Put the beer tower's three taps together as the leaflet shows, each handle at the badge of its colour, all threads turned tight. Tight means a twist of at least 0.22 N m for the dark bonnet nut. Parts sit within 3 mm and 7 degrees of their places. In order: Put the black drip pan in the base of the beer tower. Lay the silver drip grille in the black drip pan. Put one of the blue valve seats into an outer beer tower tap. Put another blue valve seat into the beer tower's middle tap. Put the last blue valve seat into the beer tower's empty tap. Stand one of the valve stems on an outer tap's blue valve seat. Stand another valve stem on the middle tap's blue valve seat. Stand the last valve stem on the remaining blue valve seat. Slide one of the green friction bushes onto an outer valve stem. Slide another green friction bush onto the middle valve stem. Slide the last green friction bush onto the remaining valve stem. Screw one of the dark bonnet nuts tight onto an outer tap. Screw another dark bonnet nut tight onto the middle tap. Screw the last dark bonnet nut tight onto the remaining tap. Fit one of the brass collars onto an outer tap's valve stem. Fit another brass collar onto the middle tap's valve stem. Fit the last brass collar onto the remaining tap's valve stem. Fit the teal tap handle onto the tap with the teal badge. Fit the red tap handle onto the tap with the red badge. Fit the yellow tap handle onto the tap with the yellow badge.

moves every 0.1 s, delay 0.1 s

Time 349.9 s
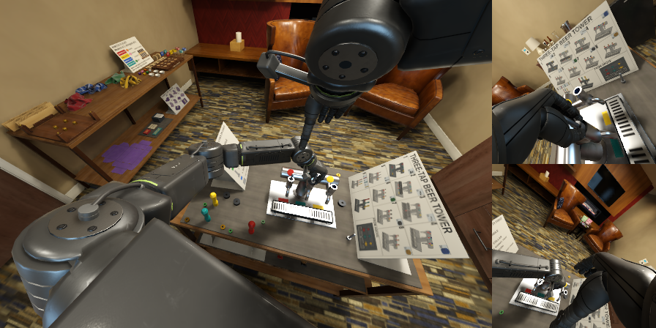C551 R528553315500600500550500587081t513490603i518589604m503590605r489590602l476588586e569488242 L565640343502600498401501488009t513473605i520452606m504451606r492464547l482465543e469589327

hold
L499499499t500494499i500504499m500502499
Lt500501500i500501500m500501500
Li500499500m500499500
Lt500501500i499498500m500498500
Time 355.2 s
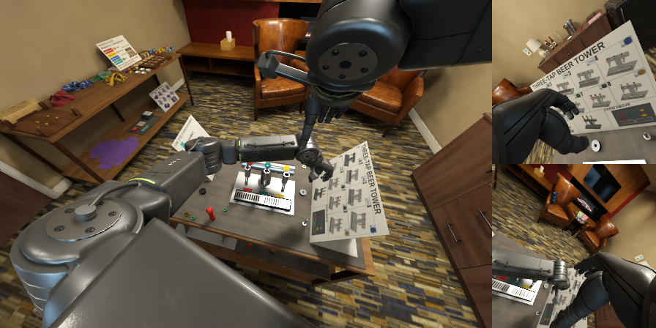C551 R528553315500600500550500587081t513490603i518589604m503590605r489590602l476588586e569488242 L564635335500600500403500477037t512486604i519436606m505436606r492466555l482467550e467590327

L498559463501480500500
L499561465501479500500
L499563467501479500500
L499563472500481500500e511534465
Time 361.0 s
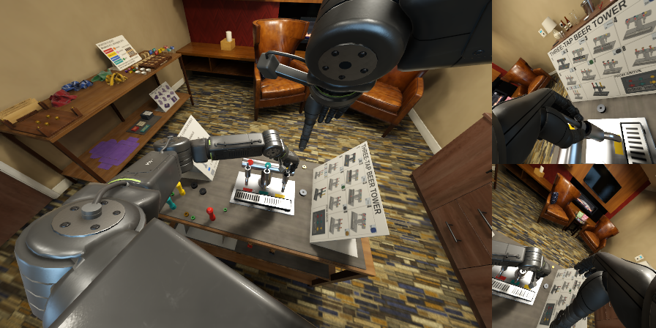C551 R528553315500600500550500587081t513490603i518589604m503590605r489590602l476588586e569488242 L540637354500600500407500462009t513474604i520451606m506452605r492464547l482465542e446587329

L500502499
L500503499
L500504498
L500504498
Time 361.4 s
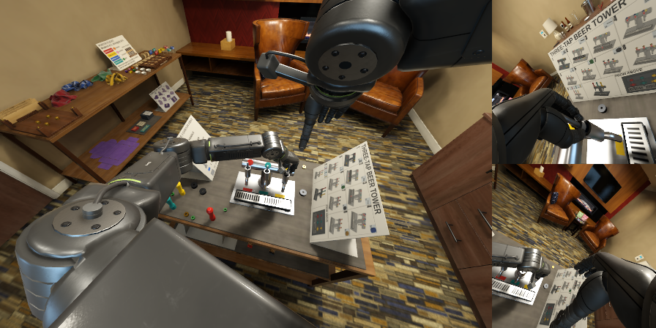C551 R528553315500600500550500587081t513490603i518589604m503590605r489590602l476588586e569488242 L540638354501600501407501462009t513474604i520451606m506452605r492464547l482465542e445588329

L500504498
L500503499
L500503499
L500504499
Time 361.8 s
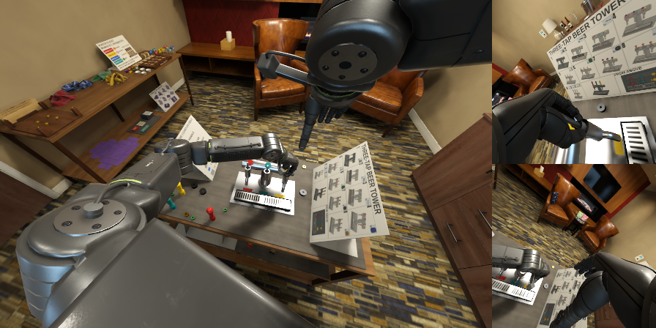C551 R528553315500600500550500587081t513490603i518589604m503590605r489590602l476588586e569488242 L540640354501600501407501462009t513474604i520451606m506452605r492464547l482465542e446589329

L500504498
L500502498500500499500
L500499499500500500500
hold
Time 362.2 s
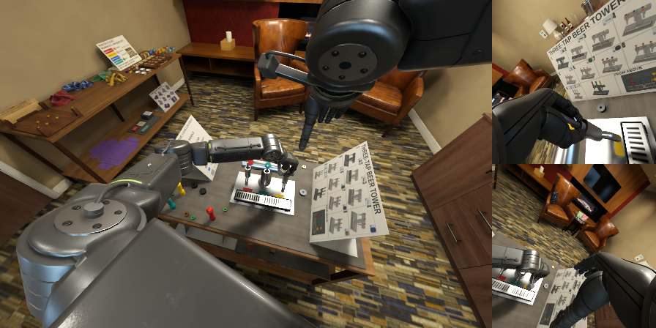C551 R529553315500600500550500587081t513490603i518589604m503590605r489590602l476588586e569488242 L541640354501600502407502462009t513474604i520451606m506453605r492464547l482465542e446589329

hold
hold
hold
hold
L500499498t501494499i499504499m500502499
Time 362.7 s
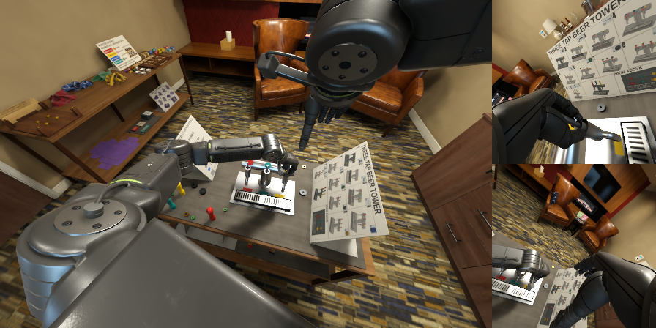C551 R528553315500600500550500587081t513490603i518589604m503590605r489590602l476588586e569488242 L540640354501600501407501462009t513474604i520451606m506453605r492464547l482465542e446589329

Lt500499500i500501500m500501500
Lt500501500i500499500m500499500
Lt500501500i500498500m500498500
Lt500502500i500498500m500497500
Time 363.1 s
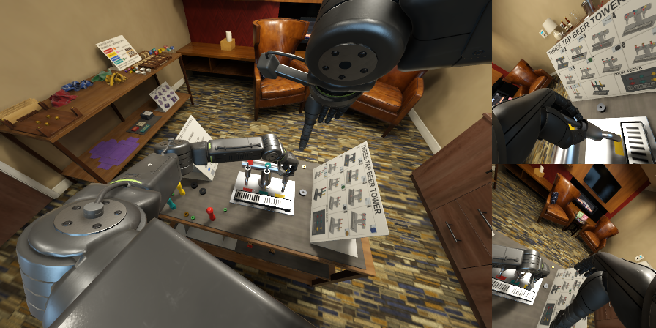C551 R528553315500600500550500587081t513490603i518589604m503590605r489590602l476588586e569488242 L540640354501600502407501462013t513476605i520450606m506451606r492464547l482465542e446589329

Lt500502500i500497500m500497500
Lt500507500i500491500m500490500r500501503l500500501
Lt500510500i500488500m500487500l500501504
Lt500507500r500501506l500501503
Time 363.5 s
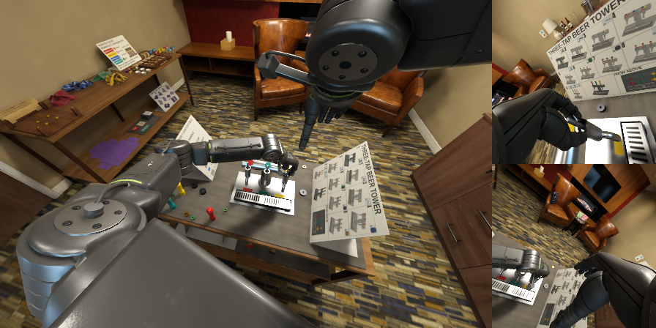C551 R528553315500600500550500587081t513490603i518589604m503590605r489590602l476588586e569488242 L540640354501600501407501462028t513482605i520441606m506442606r492465549l481466544e446589329

Lt500503500r500500504l501501505
Lr500500502
Lr500500502l501501503
hold
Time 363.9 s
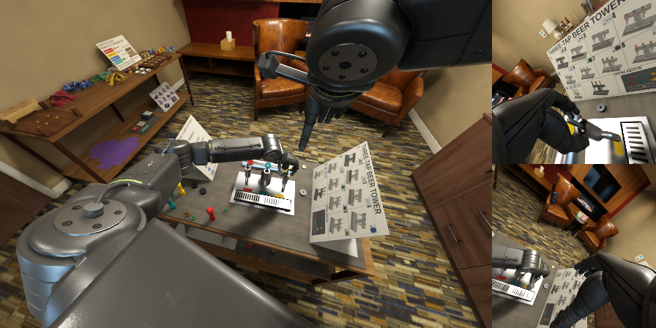C551 R528553315500600500550500587081t513490603i518589604m503590605r489590602l476588586e569488242 L540640354501600501407501462036t513485605i520436606m506436606r492466554l482467549e446589329

Lr500500502l500500501
L500494499
L500484499r500500501
L500476498
L500472498
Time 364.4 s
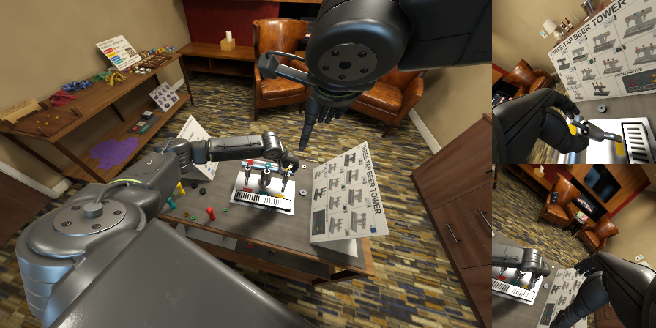C551 R528553315500600500550500587081t513490603i518589604m503590605r489590602l476588586e569488242 L540636354501600502407501462036t513485605i520436606m506436606r492466555l482467550e445587329

L500476498
L500485499
hold
hold
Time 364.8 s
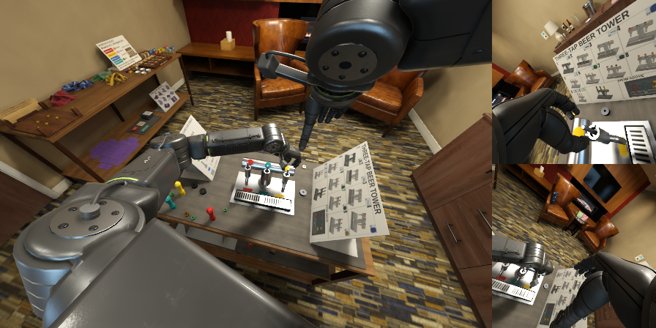C551 R528553315500600500550500587081t513490603i518589604m503590605r489590602l476588586e569488242 L540630354501600502407501462036t513485605i520436606m506436606r492466555l482467550e445585330

hold
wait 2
L501499497
hold
hold
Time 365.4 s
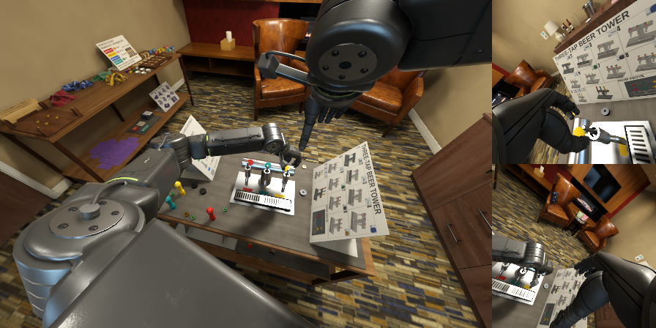C551 R528553315500600500550500587081t513490603i518589604m503590605r489590602l476588586e569488242 L541630354501600501407501462036t513485605i520436606m506436606r492466555l482467550e445585330

hold
hold
Le502509496
Le504519491
Le506528486
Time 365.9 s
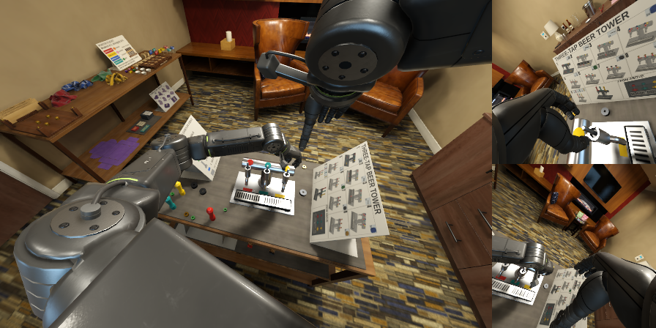C551 R528553315500600500550500587081t513490603i518589604m503590605r489590602l476588586e569488242 L541629354501600501407501462036t513485605i520436606m506436606r492466555l482467550e445588329

Le508530483
Le510530482
hold
hold
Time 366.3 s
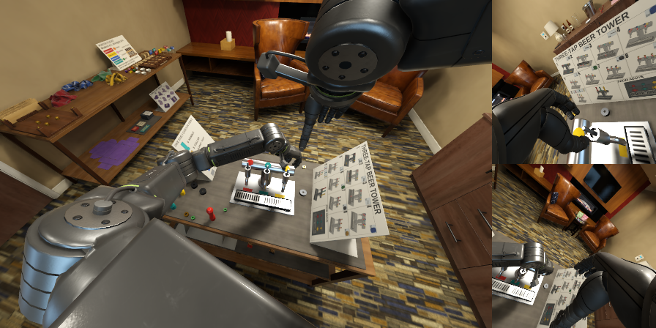C551 R528553315500600500550500587081t513490603i518589604m503590605r489590602l476588586e569488242 L541630354501600501407501462036t513485605i520436606m506436606r492466555l482467550e448598323

hold
hold
L494503509502499499500
L488507522505497499500
L476511536508495498500
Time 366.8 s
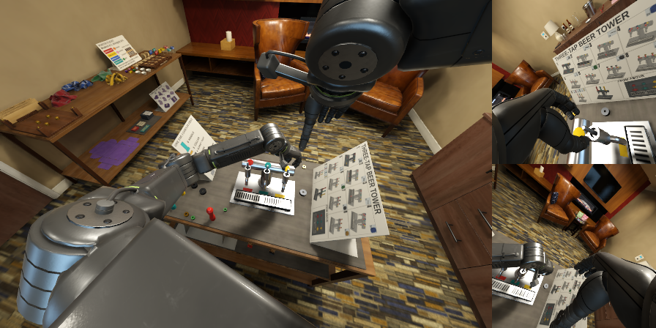C551 R528553315500600500550500587081t513490603i518589604m503590605r489590602l476588586e569488242 L539630356501600503408502462036t513485605i520436606m506436606r492466555l482467550e446598323

L466512544511493498500
L455510547514492497500
L447508543515491496500
L440504537516490495500
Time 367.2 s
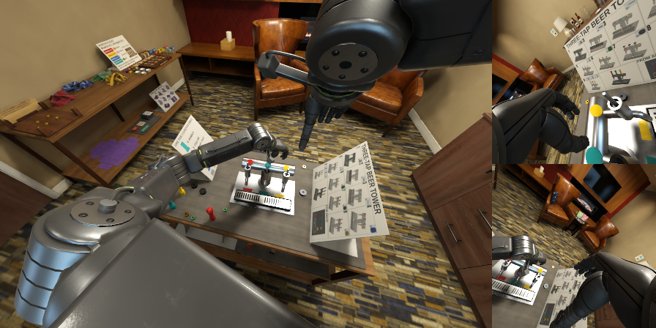C551 R528553315500600500550500587081t513490603i518589604m503590605r489590602l476588586e569488242 L527634372504599517412511455036t513485605i520436606m506436606r492466555l482467550e436597321

L435502530516489494500
L432499522515488494500
L431497515515488494500
L429495509513488493500
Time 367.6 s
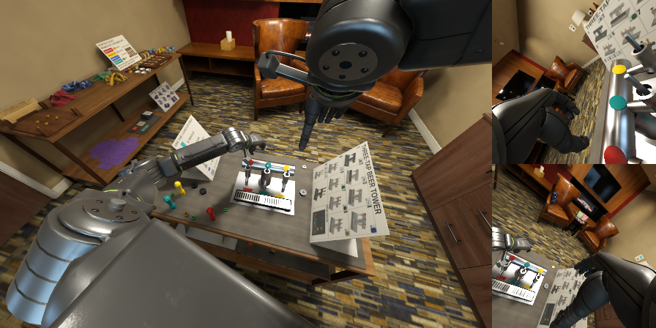C551 R529553315500600500550500587081t513490603i518589604m503590605r489590602l476588586e569488242 L504635384507593536420527446036t513485605i520436606m506436606r492466555l482467550e417596313

L428494504512489493500
L428493499509489493500
L428492496507488493500
L428493492505488493500
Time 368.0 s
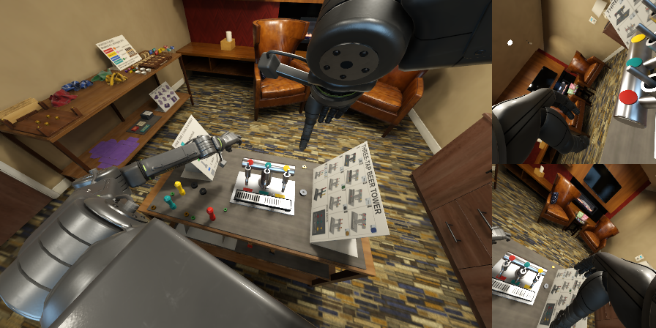C551 R529553315500600500550501587081t513490603i518589604m503590605r489590602l476588586e570488242 L478633386510587549431541441036t513485605i520436606m506436606r492466555l482467550e400591301

L428494489502488493500e468491456
L428495486499488493500e472488457
L428496484496487494500e474483460
L428499482493487495500
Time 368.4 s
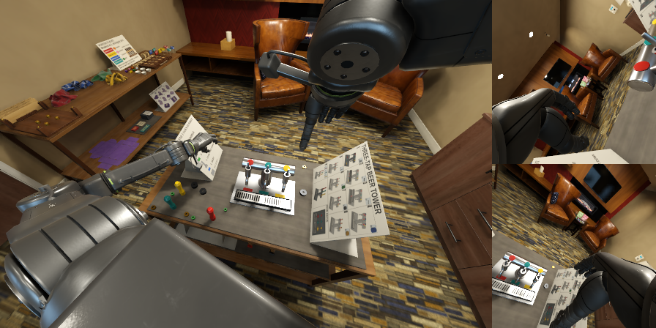C551 R529553315500600500550501587081t513490603i518589604m503590605r489590602l476588586e570489242 L452630383511585552444548433036t513485605i520436606m506436606r492466555l482467550e388586286

L429502479491487496500
L430506477488487497500
L432510475486487497500
L436518473485487498500e490477479
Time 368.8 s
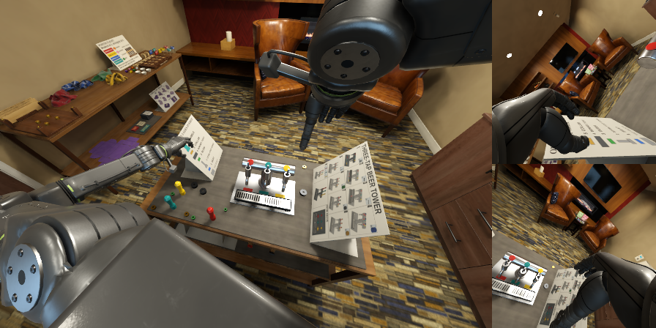C551 R529553315500600500550500587081t513490603i518589604m503590605r489590602l476588586e570489242 L427632376509590543457542420036t513485605i520436606m506436606r492466555l482467550e381573276

L439526472484487499500e495495476
L447537472483488500500e501514480
L457547473483489501500e505524484
L471557476484490501500e513542489
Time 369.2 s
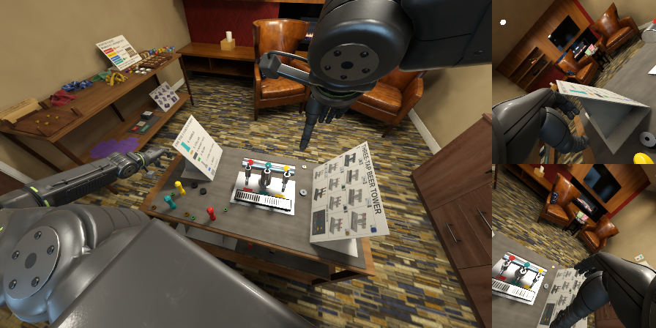C551 R529553315500600500550500587081t513490603i518589604m503590605r489590602l476588586e570489242 L406643366505597525471525408036t513485605i520436606m506436606r492466555l482467550e380575269

L484565480484490501500e519551495
L498567486485491501500e523550505
L506565490487492502500
L507553494491495502500
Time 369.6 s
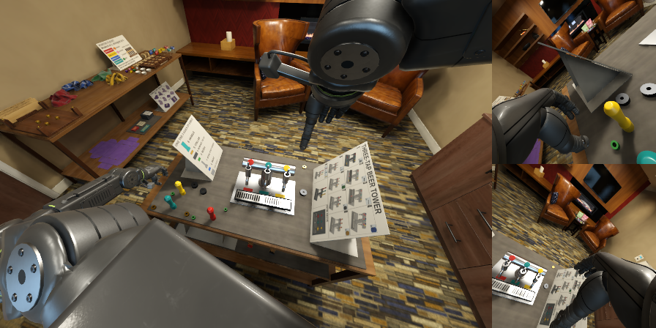C551 R529553315500600500550500587081t513490603i518589604m503590605r489590602l476588586e570489242 L400666360502600506482507402036t513485605i520436606m506436606r492466555l482467550e388592269

L505539496
L502522498499499501500
hold
hold
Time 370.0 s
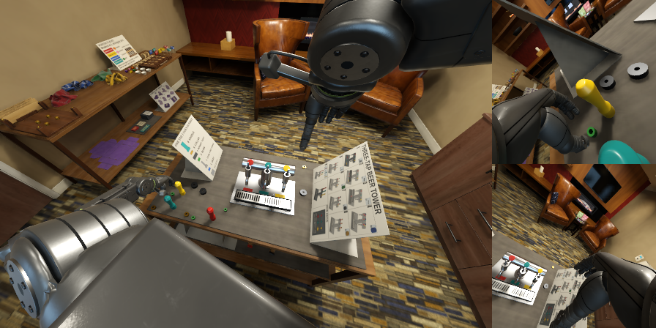C551 R529553315500600500550500587081t513490603i518589604m503590605r489590602l476588586e570489242 L401680358501600500486500401036t513485605i520436606m506436606r492466555l482467550e392597272

hold
hold
L501507498
L502514498
